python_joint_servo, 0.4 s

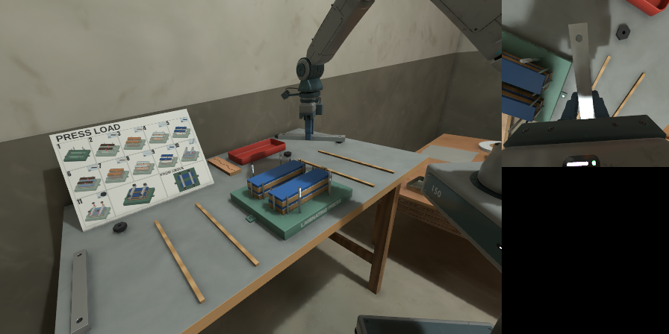R joints 39 36 -11 98 9 46 -36, 424 -385 139, 0 0 -100, -30 -95 0, 26. Torso joints 585. Base. Camera 507 437 404, 16 -90 -42, -99 -13 -10
arm.servo_j([0.679, 0.637, -0.185, 1.716, 0.156, 0.805, -0.632])
arm.gripper.move(0.026)
torso.move(0.585)
base.move(0.000, 0.000, 0.000)

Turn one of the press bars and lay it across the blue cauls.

arm.servo_j([0.442, 0.547, -0.253, 1.896, 0.209, 0.729, -0.214])
arm.gripper.move(0.015)
